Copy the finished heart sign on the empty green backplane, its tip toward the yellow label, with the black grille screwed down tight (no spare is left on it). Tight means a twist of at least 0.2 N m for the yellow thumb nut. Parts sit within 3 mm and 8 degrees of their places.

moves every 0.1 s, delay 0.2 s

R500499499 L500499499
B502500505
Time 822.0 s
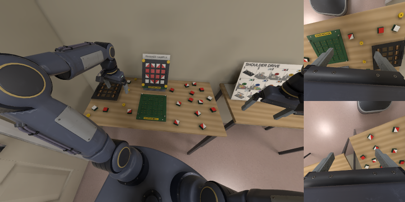C553 R610599311500600500407500537110e581534239 L445615360499600500407499537110e430533287

B508499516
B516498533
B524498549
R500501501 B529498560
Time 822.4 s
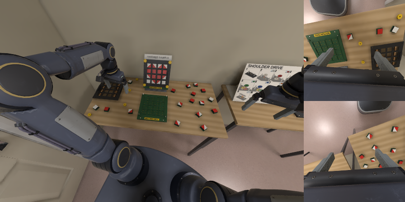C553 R610599312500600500407500537110e581534238 L445615360499600500407499537110e431533288

B534498568
B536498573
B535498573
B532498567
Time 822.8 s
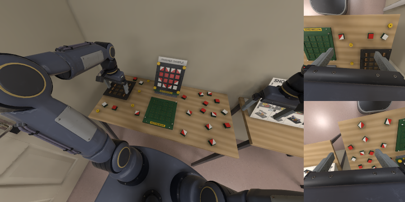C553 R610599311500600500407499537110e580534235 L445615360499600500407499537110e430533287

B527498557
B521498543
B514499529
hold
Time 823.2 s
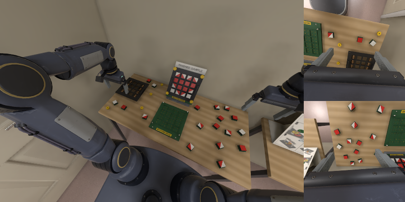C553 R610599311500600500407500536110e580534236 L445615360499600500407500537110e430533286

hold
hold
hold
hold
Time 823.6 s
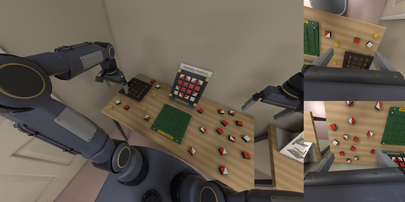C553 R610599311500600500407500537110e581534238 L445615360500600500407500537110e430533287

hold
hold
R500501498500500500460 L499500499500500500460
R503508495500499500460 L497506502500502500460
R508517491500498500460 L494513506500505500460
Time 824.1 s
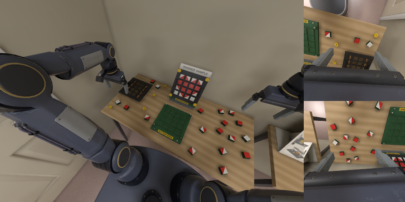C553 R610599311500600500407500537110e581534239 L445615360499600500407500537110e430533287

R513529486500497500500 L490522511500509499500
R517539481500496500460 L486529515500512499460
R520545478500495500460 L484535516500513500466
R520546478500495499467 L484536516501513500500
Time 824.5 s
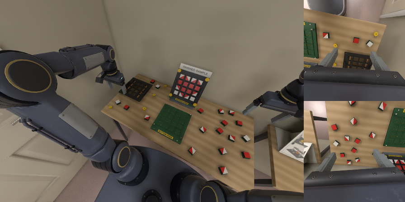C553 R613606308500600500406500534093e581534238 L443620363500600500410500543080e431534291

R520547478500495499500 L484536516501513500500
R519549478500495500500 L483536517501513500500
R520550478500495500500 L484538517501514500500
R520550479501495500500 L484538517501513500500
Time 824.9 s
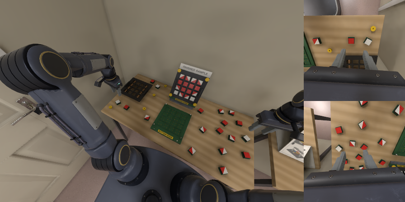C553 R621626300500600500404500527046e584535239 L436635370500600499420501560046e432537303

R520550478501495500500 L484539516501513500500
R519551479500495500500 L484539516501513500500
R518548481500496499500 L486537515500512501500
R516542483500496499500 L488532513500510501500
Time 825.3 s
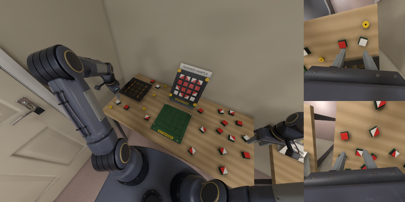C553 R630647291499600500402499520046e591539245 L430651377500600500433500574046e431544316

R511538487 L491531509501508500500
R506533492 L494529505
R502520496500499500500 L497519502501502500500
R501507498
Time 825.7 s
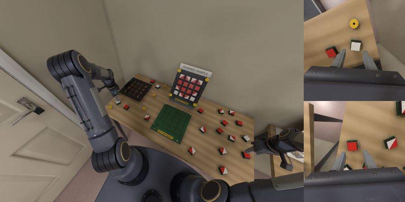C553 R636666284500600500401500515046e600546251 L424666383500600500445500583046e429553327

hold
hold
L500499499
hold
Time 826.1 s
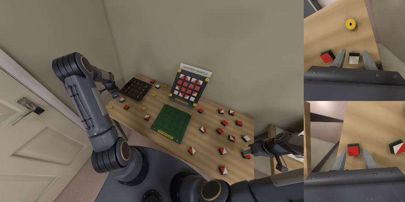C553 R637671284500600500401500514046e603549253 L424671384500600500446500584046e428556329

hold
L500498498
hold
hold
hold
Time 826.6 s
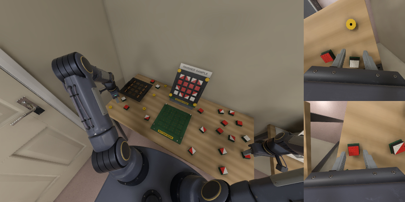C553 R637671284500600500401500514046e603549253 L424670383500600500446500584046e428556329

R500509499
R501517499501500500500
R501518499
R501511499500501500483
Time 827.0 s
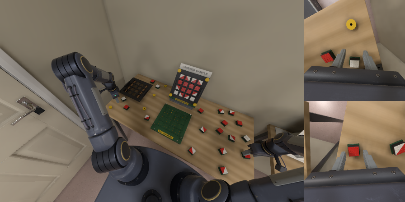C553 R637673284500600500401500514046e603549254 L424670383500600500446500584046e428555329

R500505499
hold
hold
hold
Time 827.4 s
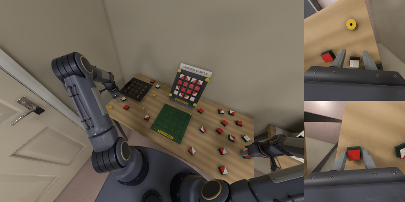C553 R637678284500600500401500515036e606553256 L424670383500600500446500584046e428555329

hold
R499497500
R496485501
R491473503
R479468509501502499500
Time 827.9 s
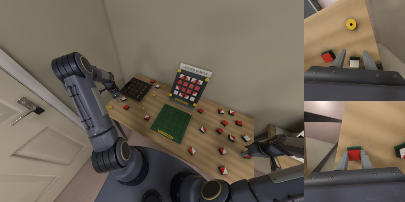C553 R637677284500600500401500515031e606552256 L424670383500600500446500584046e428555329

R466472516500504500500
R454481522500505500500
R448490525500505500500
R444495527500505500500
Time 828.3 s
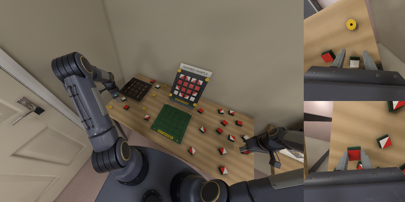C553 R627665289500600500402500519031e598545253 L424670383500600500446500584046e428555329

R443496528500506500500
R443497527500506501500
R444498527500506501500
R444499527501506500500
